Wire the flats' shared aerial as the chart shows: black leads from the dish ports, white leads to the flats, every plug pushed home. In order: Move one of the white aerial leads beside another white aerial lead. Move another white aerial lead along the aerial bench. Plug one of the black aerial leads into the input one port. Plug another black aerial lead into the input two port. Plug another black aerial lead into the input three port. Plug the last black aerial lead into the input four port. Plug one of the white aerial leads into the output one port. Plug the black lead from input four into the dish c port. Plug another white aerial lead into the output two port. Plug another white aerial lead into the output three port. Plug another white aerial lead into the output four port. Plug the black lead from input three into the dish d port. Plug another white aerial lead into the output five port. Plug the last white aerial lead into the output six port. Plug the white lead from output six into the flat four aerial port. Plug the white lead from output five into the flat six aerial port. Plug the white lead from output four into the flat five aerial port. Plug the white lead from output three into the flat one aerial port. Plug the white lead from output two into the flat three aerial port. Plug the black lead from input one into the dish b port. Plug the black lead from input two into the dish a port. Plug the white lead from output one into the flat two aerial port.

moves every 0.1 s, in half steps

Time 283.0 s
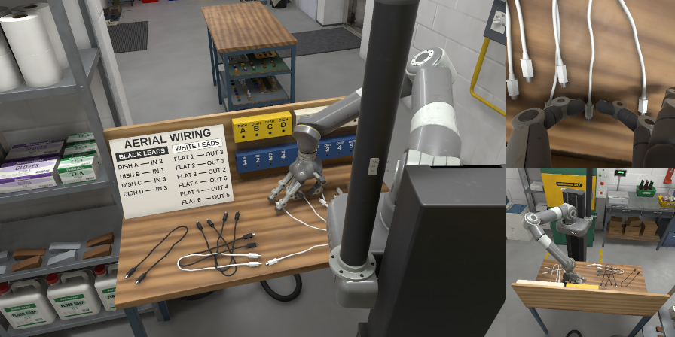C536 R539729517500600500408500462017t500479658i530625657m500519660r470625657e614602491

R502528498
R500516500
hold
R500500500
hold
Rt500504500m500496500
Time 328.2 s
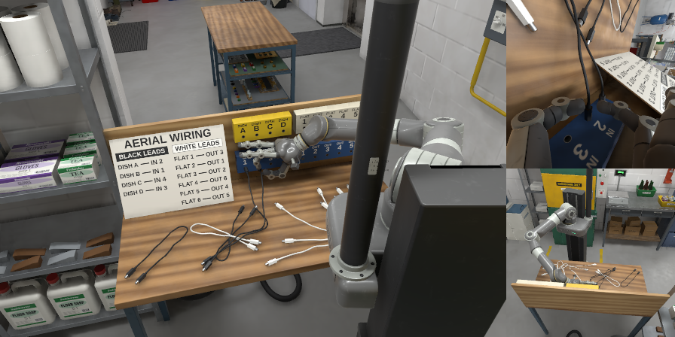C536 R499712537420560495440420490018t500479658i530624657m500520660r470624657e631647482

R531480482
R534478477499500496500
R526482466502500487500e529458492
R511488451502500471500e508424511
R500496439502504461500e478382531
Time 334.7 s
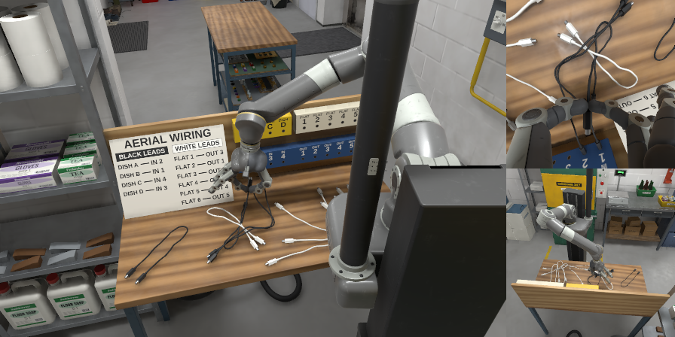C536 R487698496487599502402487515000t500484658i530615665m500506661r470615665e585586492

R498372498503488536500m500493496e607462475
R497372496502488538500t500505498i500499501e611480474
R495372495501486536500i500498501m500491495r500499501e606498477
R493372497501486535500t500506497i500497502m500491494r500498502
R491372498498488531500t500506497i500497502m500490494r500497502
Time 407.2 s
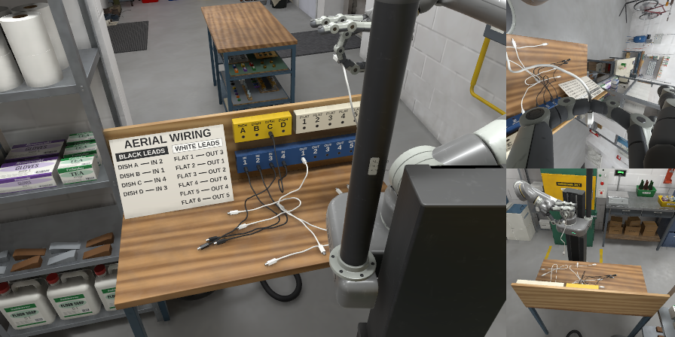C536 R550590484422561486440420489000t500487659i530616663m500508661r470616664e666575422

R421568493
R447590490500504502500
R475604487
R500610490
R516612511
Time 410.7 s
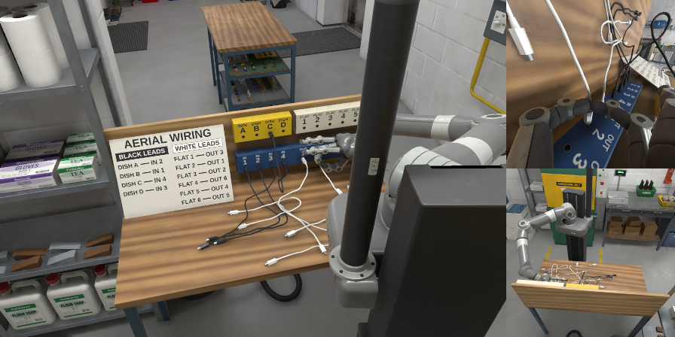C536 R555713544419559496442420485000t500487659i530616663m500508661r470616664e654636466

R496500511
R500500510
R503498514500502500500
R501498516
R500498518t500505497i500499501m500492496e495510503
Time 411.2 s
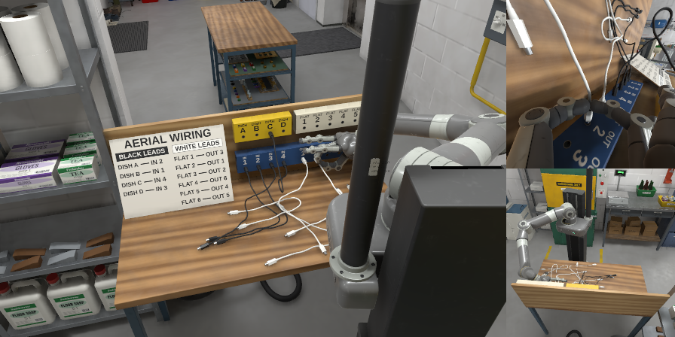C536 R555713546419559496442420485000t500486659i530616663m500509661r470616664e653637467

R498500521i500498502r500498501e493512504
R498500521502502500500t500506496i500497502m500490495r500497502e491504508
R497498525e490500510
R496498529t500507496i500497502m500489494r500497502e488498513
Ri500497502m500488493r500497502
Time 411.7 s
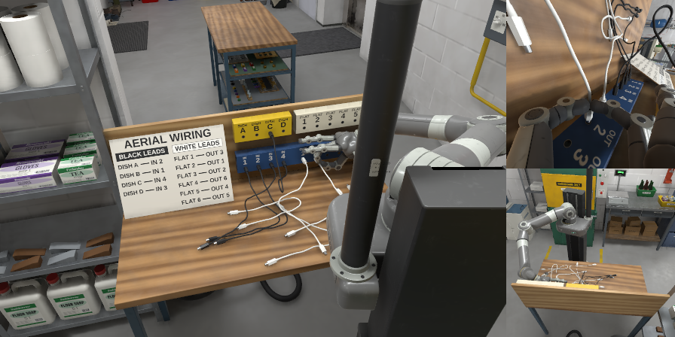C536 R555713547420559496442420486000t500486659i530613666m500509661r470613666e652638468

Rt500508496r500497502
Rt500509495i500497502m500487492r500497502
Ri500497502m500486492r500497502
R497498525i500496502m500485491r500497502
R498498521t500510494i500496502r500497502
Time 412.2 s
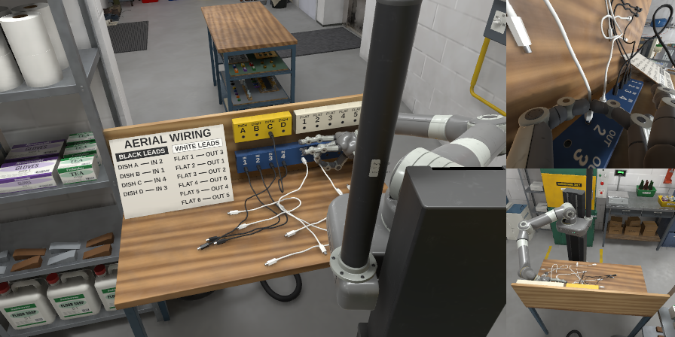C536 R555713547420559496442420486000t500486659i530608669m500509661r470609669e652638468

R498498519i500497502m500484490r500496502
R499498516
Rt500511493i500497502m500483489r500497502
Rt500512493m500482489r500497502
Ri500496502m500481488r500497502
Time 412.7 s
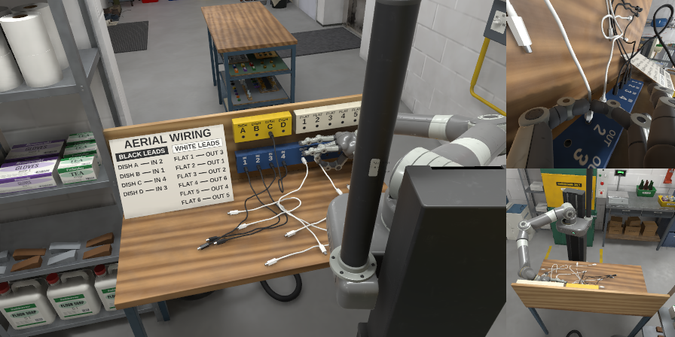C536 R555713547420559496442420486000t500486659i530604671m500509661r470604672e653638468

hold
R497498515t500513492i500497502m500480487r500497502
R499498506i500497502m500479486r500497502
R502498498t500514491i500496502r500496502
R504500489i500496502m500478485
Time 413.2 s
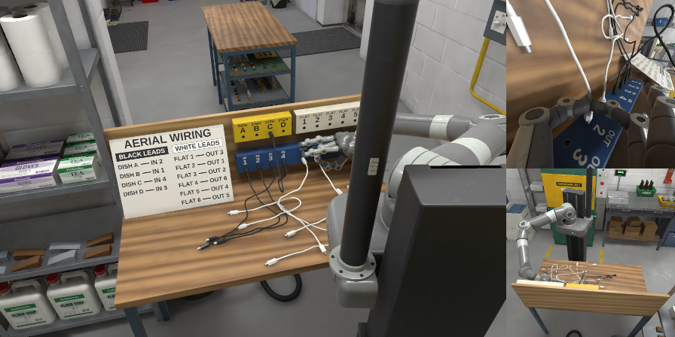C536 R555713546420559497442420485000t500487659i530599674m500508661r470599674e654637467

R504500481i500496502m500480487r500497501
R504498479500498500500t500510494i500495502m500485491r500496502
R502500481t500507495m500489493r500496502
Rr500497501
R501500496
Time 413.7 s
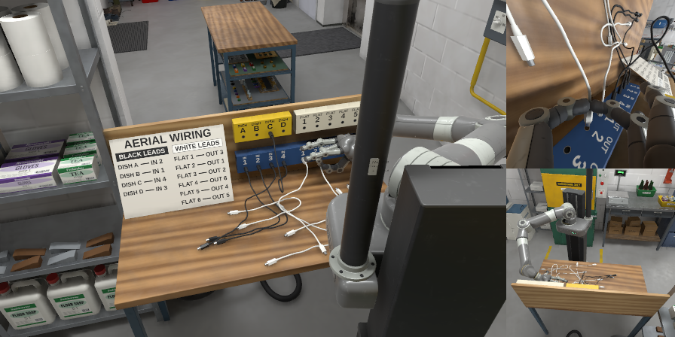C536 R555713542420559497442420484000t500486659i530594676m500508661r470594677e656636464

hold
R500500500500498500500
hold
hold
R498500511491492498500
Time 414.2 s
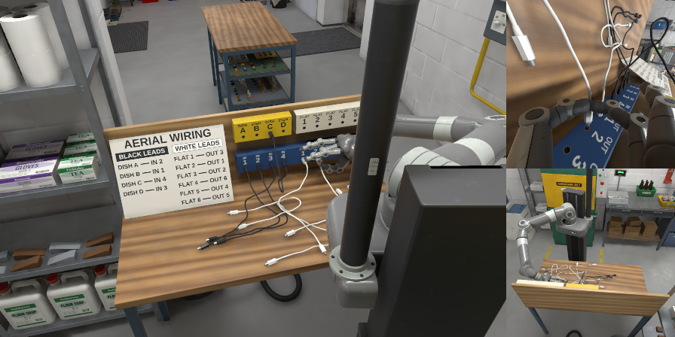C536 R556713542420559495442420484000t500486659i530594676m500508661r470594676e656636464

R498500519485484497500
R494500520489488498500t500508495i500501500m500488493
R494500513496496499500t500510494m500486491r500501500
R498498509t500508495m500489493r500500501
R496500511i500499500r500499500
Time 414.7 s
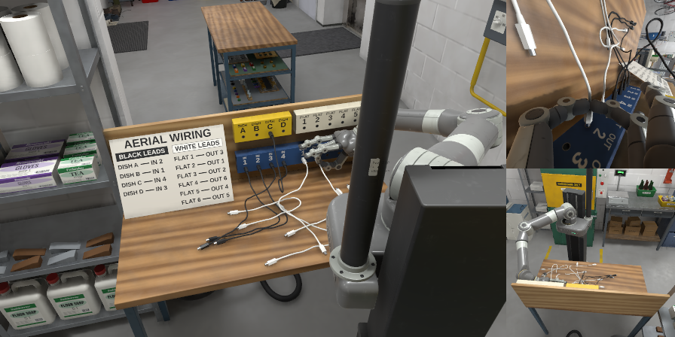C536 R555713546421560485442420486000t500486659i530595676m500508661r470595677e648636473

R496500513504506499500r500499500
R499498515506512501500
R503498514507512503500i500501500m500487493
R505494515507510503500t500510494m500485491r500501500
R502496518t500511493m500483489
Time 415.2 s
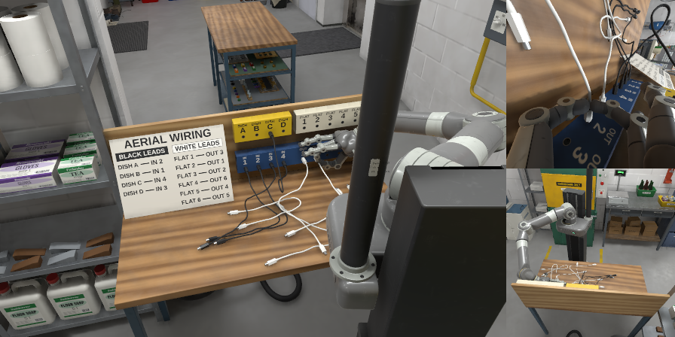C536 R554713548420559494442420487000t500486659i530595676m500508661r470594676e650636470

R500498520t500513492m500481488
R500498520t500514491m500479486
Rt500515490m500477484
hold
R502498512
R502498508
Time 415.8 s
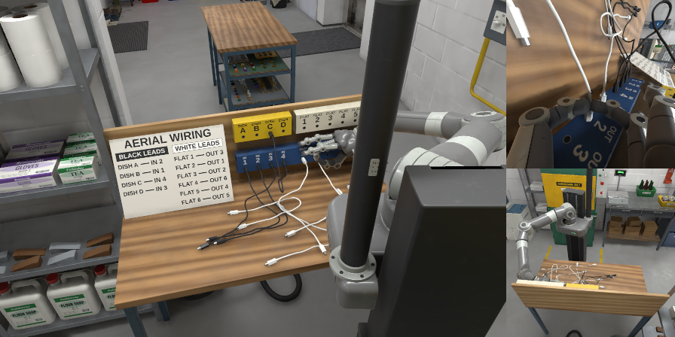C536 R554713549420559494442420487000t500486659i530595676m500508661r470595676e650637470

R503498504
R502498500
R502498498
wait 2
Rt500513491i500503499m500480486r500503498
Rt500505495i500514492m500492492r500514492
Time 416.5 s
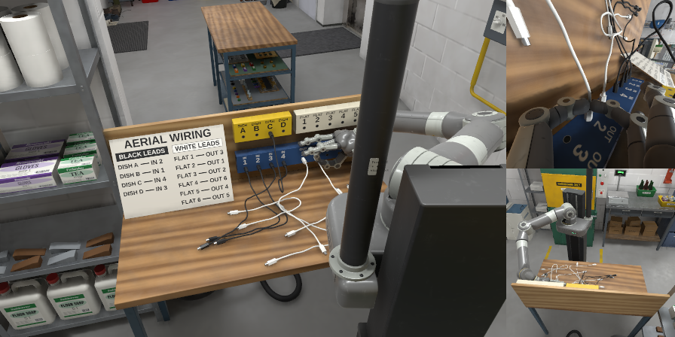C536 R554713549420559494442420487000t500486659i530595676m500508661r470595676e651636470

Rt500496499i500517491m500505498r500524485
Rt500492500i500520487m500511499
Rt500492500i500518487m500512500r500515490
R502500500t500494500i500513490m500508501r500509493
Rt500498499m500503500r500506495
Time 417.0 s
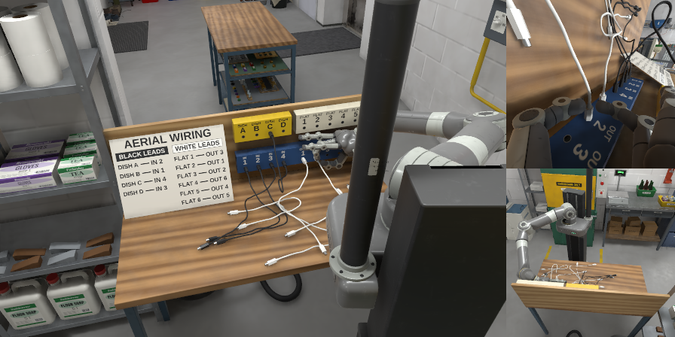C536 R555713549420559495442420487017t500479658i530622660m500519660r470621660e651636470

Ri500503497
R507496495r500502498
R518486490
R529480484
R533480481500500498500e526488475
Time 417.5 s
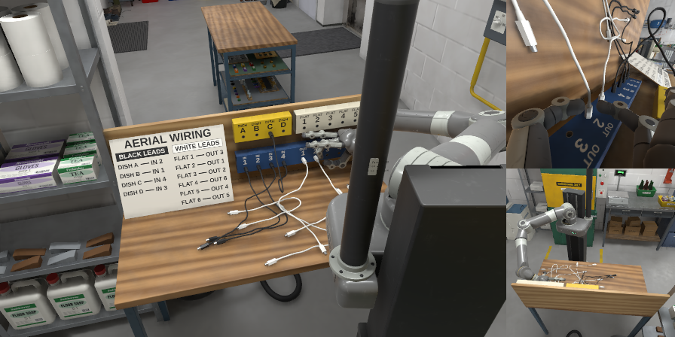C536 R558710547420559495442420487017t500479658i530624657m500519660r470624657e654634467

R529484472500498490500
R522488459502496477500
R520494445505494464500
R518500435507492454500e505394493
R519502433508490447500
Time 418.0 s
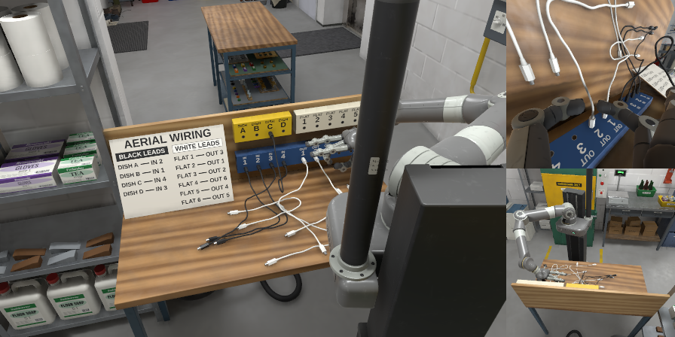C536 R565708534438578495424438482017t500479658i530624657m500520660r470624657e659615462

R523508440507486442500
R525512450506482440500
R523512461508482445500
R520510469509486455500e422420528
R516506478507490466500e439448520
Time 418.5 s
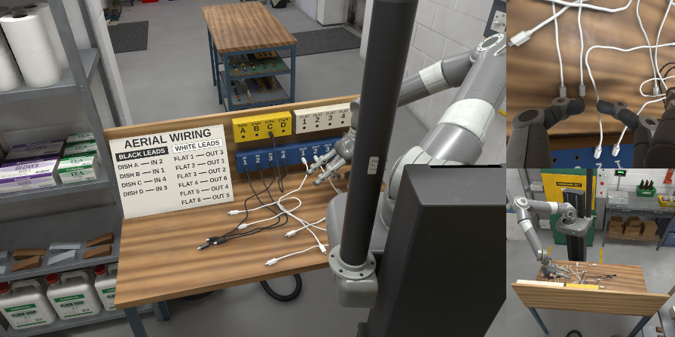C536 R572712521481598496407480468017t500479658i530625657m500520660r470624657e641584469

R511504484504494477500e456466515
hold
hold
hold
hold
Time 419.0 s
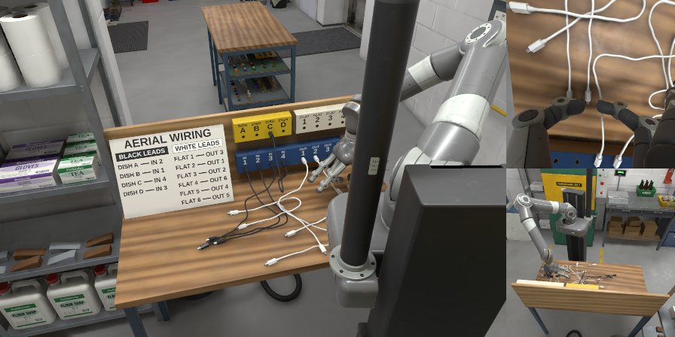C536 R574712519494600498407494464017t500479658i530625657m500520660r470625657e636579471

hold
R500500498e516520499
Re534540495
Re538548495
Re538552495
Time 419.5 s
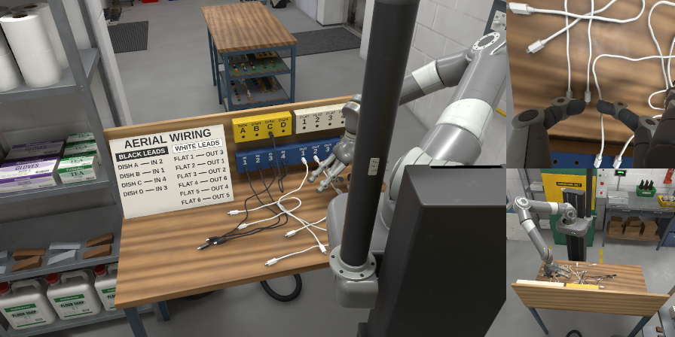C536 R574712518494600498407494464017t500479658i530625657m500520660r470625657e642586470

Re537554493
Re531556494
Re531558492
Re527558493
Re523560493
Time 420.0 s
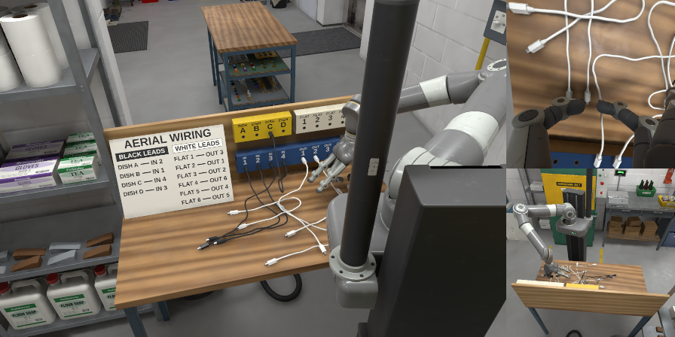C536 R574712518494600498407494464017t500479658i530625657m500520660r470625657e651602468

Re523560491
Re519562492
Re516562491
Re513554491
R500500500500500498500
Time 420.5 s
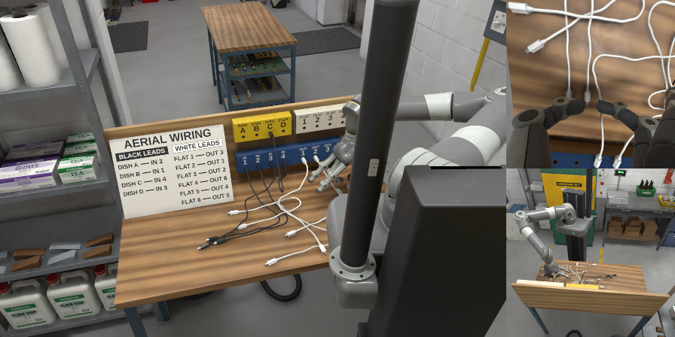C536 R574712518494600498407494464017t500479658i530625657m500520660r470624657e657619465

hold
hold
R500522500e498518502
R500544502500498500500e497530505
R498558502e495534505
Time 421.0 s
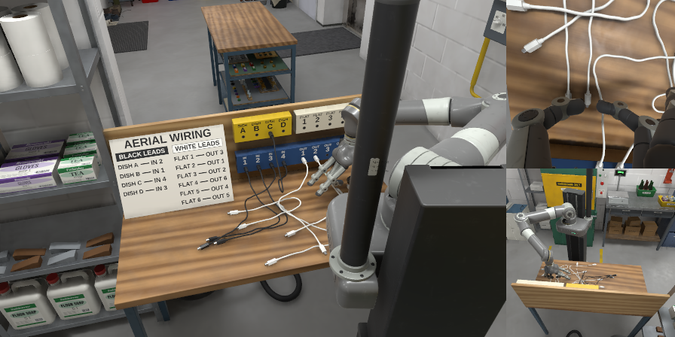C536 R574717519495600498407494464017t500479658i530625657m500520660r470625657e656622466

R499558504502498500500e493536505
R498552500
R500540500
R500532500
R500526500
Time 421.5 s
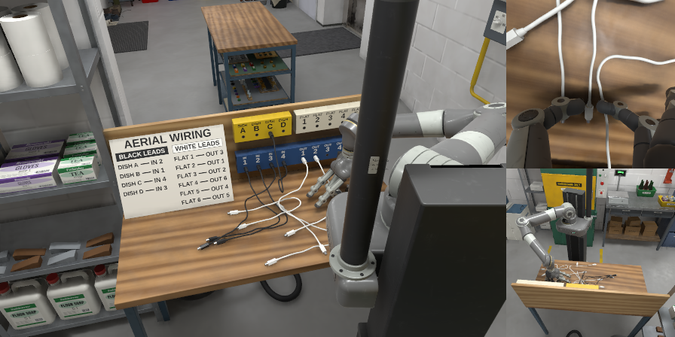C536 R574730519495600498407495463017t500479658i530625657m500519660r470625657e654629467

R500516500
Rm500499500
hold
Rt500500501
Rm500500501
Rt500504501m500496501
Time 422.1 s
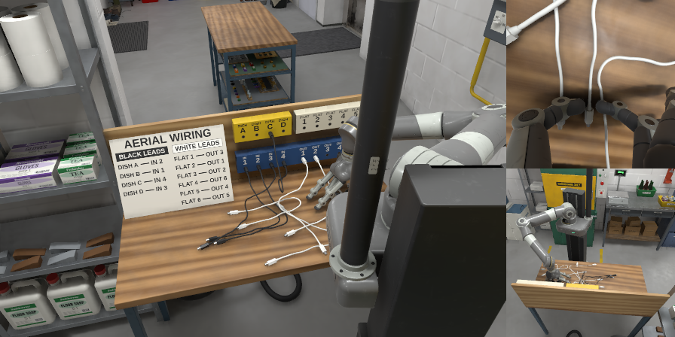C536 R574732519495600499407495463016t500479658i530625657m500519660r470625657e654630467

Rt500505500
Rt500505500m500495500
Rt500504500m500495500
Rt500503500m500495500
Rt500503500m500495500
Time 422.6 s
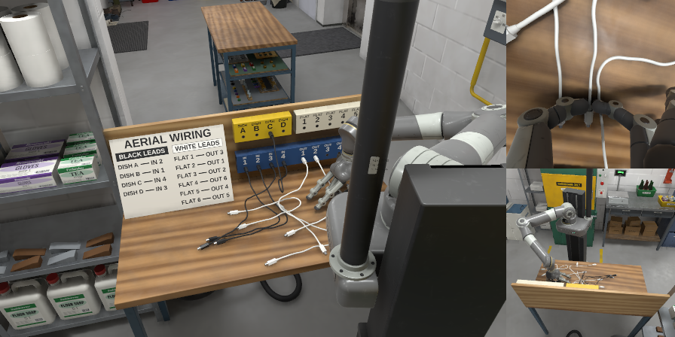C536 R574732519495600498407495463003t500485658i530625657m500512660r470625657e654630467

Rt500504500m500495500
Rt500504500m500495500
Rt500500499m500499500
R502492498t500503498i500498502m500494497r500498502
R502482498i500496504r500496504
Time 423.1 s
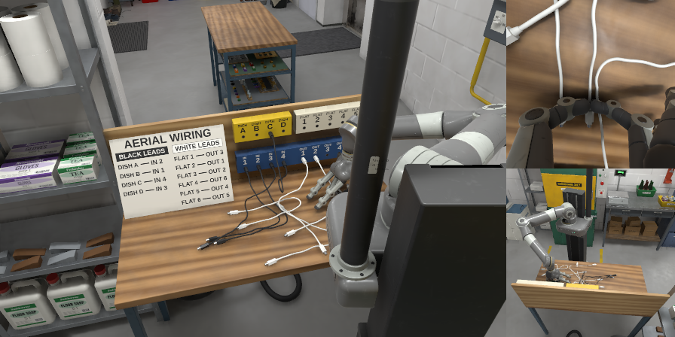C536 R574731519495600498407495463000t500487658i530624657m500509660r470624657e654630467

R500470500502500498500i500495504r500495504e500482502
R498462500501500496500t500504498i500493506m500494497r500493506e497480505
R498462500501500494500i500494505m500493496r500494505e495472507
R500468500503500493500i500494504r500494505e495470507
R500484500t500505497i500496503m500492495e495484505
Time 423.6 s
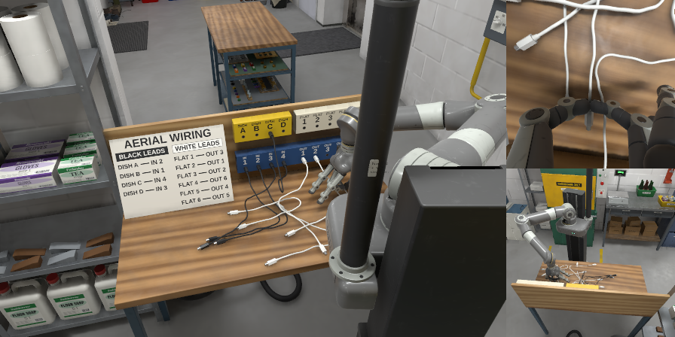C536 R574722519499600500407500463000t500487658i530615665m500508660r470615665e654623468

Ri500496503m500491495e496498503
Rt500506496i500496502m500490494r500498501
hold
Rt500507496i500496502m500489493r500498501
R500494498i500498502m500488493r500496503
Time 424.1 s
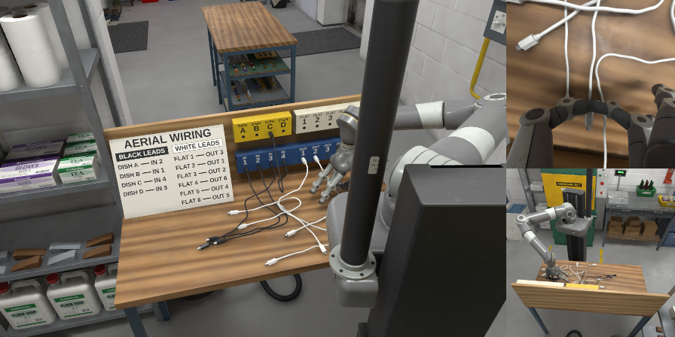C536 R574722519500600500407500463000t500487658i530609668m500508660r470612667e654623468

R500474498498500502500t500508495i500497502m500487492r500495503
R500448500497500505500
R502418500498502509500t500509495i500497502m500486491r500497502e517468480
R504394497494504513500i500497502m500485491r500497502e530466466
R504380487490504522500e534470457
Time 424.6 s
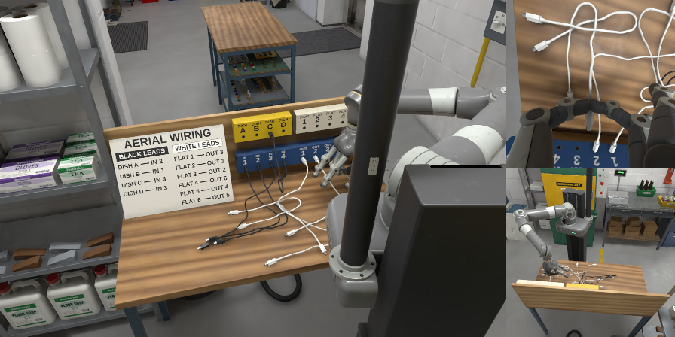C536 R574701518491600497407490464000t500488658i530605671m500508660r470606671e658616463

R504374479487504529500t500510494i500497502m500484490r500496502e542482445
R507372474486506533500t500511493i500497502m500483489e545494438
R506374470485506538500i500496502m500482488r500496502e537498442
R506374468485504538500e532502447
R506372468486504533500t500512492i500497501m500481487r500496502e528508454
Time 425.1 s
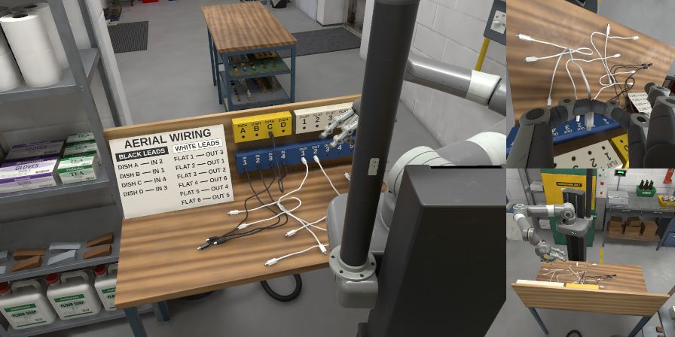C536 R575665510459591488414457471000t500488658i530600674m500508660r470601673e669613447

R506374466487506529500t500513492i500497501m500480487e521502461
R503376465489504527500i500497501m500479486r500496502e516492466
R503374463492504522500e512484469
R505374462492504520500t500514491i500498501m500478485r500497501e509488476
R505374462492504520500
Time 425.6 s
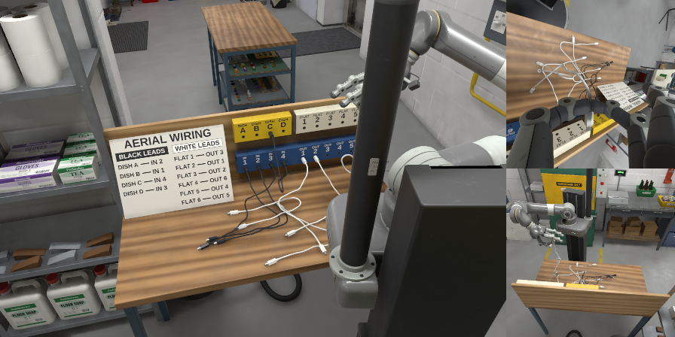C536 R576630500440579484424438479000t500488658i530597675m500508660r470596675e673610438

R503376465492504522500i500498501r500498501
R503376463492504522500e504490487
R504374460494504520500e502488489
R502376459494504520500e500486492
R498388460494502520500
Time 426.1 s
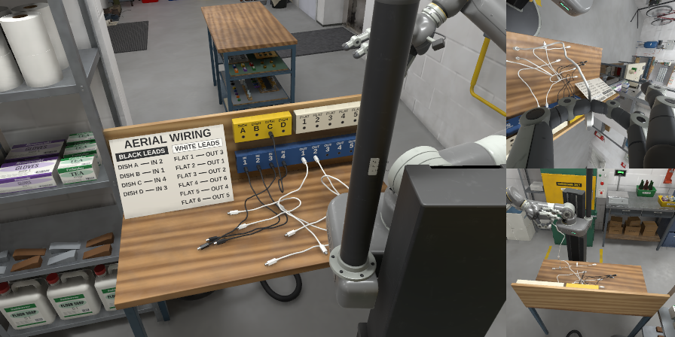C536 R576595489426566484436425485000t500488658i530595676m500508661r470595676e674605433

R497432476494502513500
R498478492497500507500
hold
hold
hold
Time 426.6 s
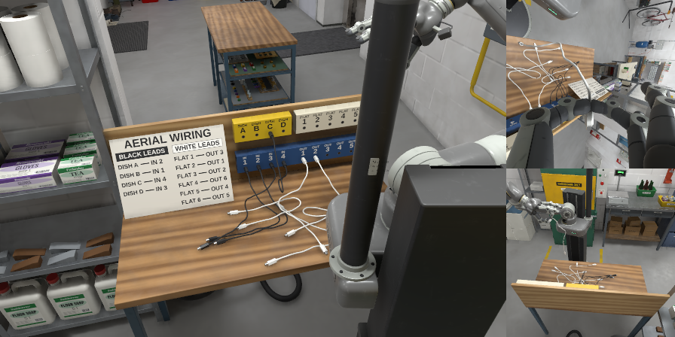C536 R576590487424562483439422486000t500488658i530595676m500508661r470595676e674605433

hold
hold
hold
hold
hold
